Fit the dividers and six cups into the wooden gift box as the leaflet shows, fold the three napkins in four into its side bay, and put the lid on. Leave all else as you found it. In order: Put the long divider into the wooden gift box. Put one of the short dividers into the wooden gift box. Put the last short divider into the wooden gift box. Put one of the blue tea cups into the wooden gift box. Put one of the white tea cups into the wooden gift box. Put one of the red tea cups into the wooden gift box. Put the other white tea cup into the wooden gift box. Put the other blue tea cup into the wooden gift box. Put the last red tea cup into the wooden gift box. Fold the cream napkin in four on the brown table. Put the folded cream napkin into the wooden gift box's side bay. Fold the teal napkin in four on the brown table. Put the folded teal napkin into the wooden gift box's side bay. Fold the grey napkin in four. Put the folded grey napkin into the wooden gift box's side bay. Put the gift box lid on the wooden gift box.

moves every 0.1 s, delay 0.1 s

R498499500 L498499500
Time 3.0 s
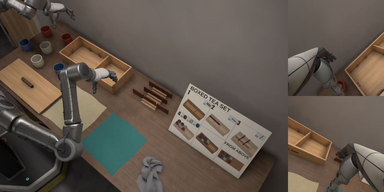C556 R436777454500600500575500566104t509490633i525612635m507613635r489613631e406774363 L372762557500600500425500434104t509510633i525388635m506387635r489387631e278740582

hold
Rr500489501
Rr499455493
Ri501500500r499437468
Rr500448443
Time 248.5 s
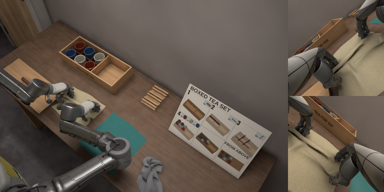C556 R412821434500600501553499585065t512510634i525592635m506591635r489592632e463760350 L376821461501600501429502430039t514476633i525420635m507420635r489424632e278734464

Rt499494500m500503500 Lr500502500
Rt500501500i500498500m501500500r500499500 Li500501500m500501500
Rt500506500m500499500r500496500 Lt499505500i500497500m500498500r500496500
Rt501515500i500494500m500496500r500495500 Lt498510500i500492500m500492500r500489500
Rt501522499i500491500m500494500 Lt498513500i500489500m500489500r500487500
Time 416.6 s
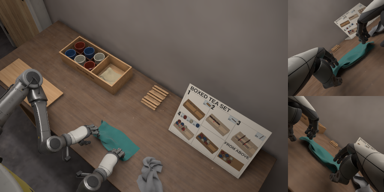C556 R454814365524591535545458579048t513519634i525583635m506584635r489584631e480807260 L422814393530592524428539442048t513481634i525417635m507417636r489416632e350754441

hold
R500500498500500501500
R501500498500500500500t500499500
R501500499e506494502
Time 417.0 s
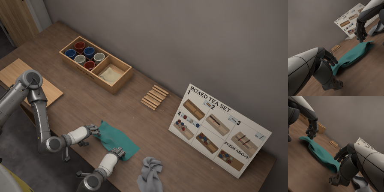C556 R454813365523591535545458579059t512513634i525588635m506589635r489589631e480807260 L422814393530592524429539442059t512487634i525412635m507412636r489411632e350754441

Re510490503
Re510488503
hold
hold
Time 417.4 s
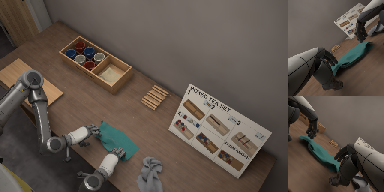C556 R454814365524591535545458579059t512513634i525588635m506589635r489589631e484804261 L423814393530592524428539442059t512487634i525412635m507412636r489411632e350754441

hold
hold
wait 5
R501497502499500501500e495506502 L500497501500500501500
R503494504498500502500e488514504 L502494503499500502500
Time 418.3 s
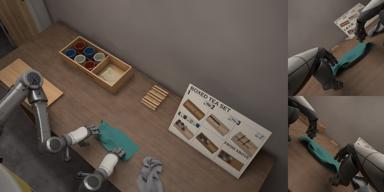C556 R454813365523591534545459579059t512513634i525588635m506589635r489589631e483805261 L423814393529592524428538442059t512487634i525412635m507412636r489411632e350753441

R505491506496500503500e477526508 L504490505497500503500
R506489508494499504500e478523515 L505487507496501504500
R501500499500500500500 L498502497501500499500
L495507494
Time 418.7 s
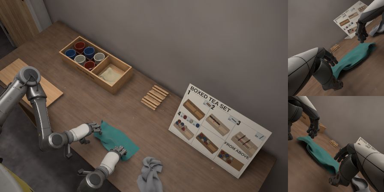C556 R455812366522592533545461580059t512513634i525588635m506589635r489589631e481807262 L424812395527594522427535441059t512487634i525412635m507412636r489411632e349750442

hold
hold
L499500499
hold
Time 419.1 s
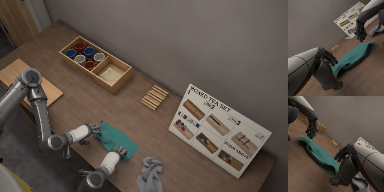C556 R455812366522592533545461580059t512513634i525588635m506589635r489589631e481807261 L423813394528593523428536441059t512487634i525412635m507412636r489411632e349752441

Re505494502
hold
hold
R499499500
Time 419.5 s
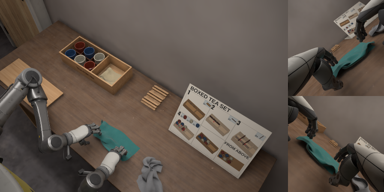C556 R455812366522592533545461580059t512513634i525588635m506589635r489589631e482805262 L423813394528593523428536441059t512487634i525412635m507412636r489411632e350752441

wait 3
R499495499e502493501 L499495499e500494500
R499487499e502485501 L499487499e500486500
R499479500e501480502 L499479499e499480500
R499475500e501478503 L499475500e499477501
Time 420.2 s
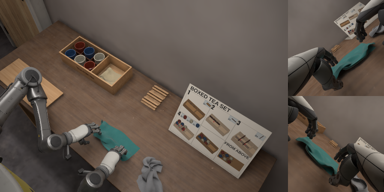C556 R456808366522592533545461580059t512513634i525588635m506589635r489589631e483800262 L423809394528593523428536441059t512487634i525412635m507412636r489411632e350747441

R499475499e502478503 L499475500e499477501
R499479499e501480502 L499479499e499480500
R500483500e499482500 L500483499e500483500
R500490500e498485497 L500490500e500487499
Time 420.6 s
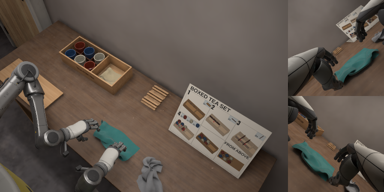C556 R455798366522592533545461580059t512513634i525588635m506589635r489589631e483792263 L423799394528593523428536441059t512487634i525412635m507412636r489411632e350738441

R499497499e499492497 L499497500
hold
hold
hold
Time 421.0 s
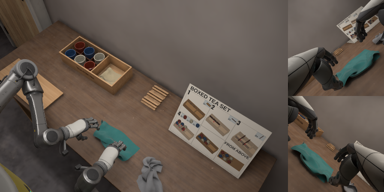C556 R456797366522592533545461580059t512513634i525588635m506589635r489589631e483790262 L423798394528593523428536441059t512487634i525412635m507412636r489411632e350737441

R501499502 L500499501499500501500
R502499504 L501499503498501502500
R504500506 L502500505498502503500
R507500508 L503500507497502505500
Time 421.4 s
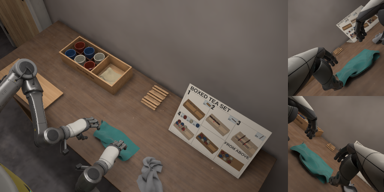C556 R456797367522592533545461580059t512513634i525588635m506589635r489589631e483789263 L424798395526594521426534441059t512487634i525412635m507412636r489411632e348734442

R508501509 L504500509496502506500
R508501510 L505500509495502506500
R508500510 L505500509495502505500
R508500510 L504500509495502505500e495483502
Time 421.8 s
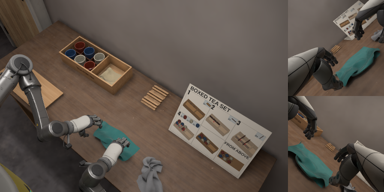C556 R461798372522592533545461580059t512513634i525588635m506589635r489589631e485788264 L426799399517598514422522442059t512487634i525412635m507412636r489411632e345728443

R509501511 L504500509496502506500
R509500511 L504499509496503506500
R508501509 L504500509495502505500
R506500508e505496506 L504499508496502505500
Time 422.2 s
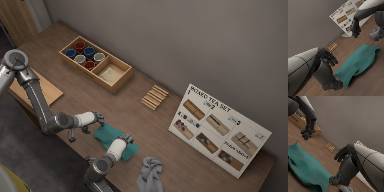C556 R465799377521592533545461580059t512513634i525588635m506589635r489589631e485787266 L428800403509599507418511444059t512487634i525412635m507412636r489411632e343722444

R505500507 L503500506497502504500
R504499504 L502499503498501502500
R501499502 L500498501499500501500
hold
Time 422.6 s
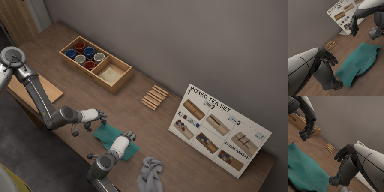C556 R467799379522592533545461580059t512513634i525588635m506589635r489589631e487786268 L429800405505600503417506445059t512487634i525412635m507412636r489411632e342719444

hold
hold
Re507489502
Re519472505
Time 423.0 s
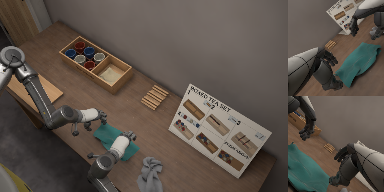C556 R467799379522592533545460580059t512513634i525588635m506589635r489589631e488784268 L429800405504600503417505445059t512487634i525412635m507412636r489411632e342719444

Re526459508
Re526455511
Re523455512
Re519455514
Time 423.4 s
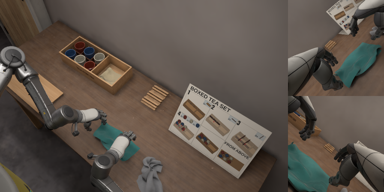C556 R467799379522592533545460580059t512513634i525588635m506589635r489589631e498766272 L429800405504600503417505445059t512487634i525412635m507412636r489411632e342719444

Re516455515
Re514456516
Re511457518
R500499499499500500500e507466515
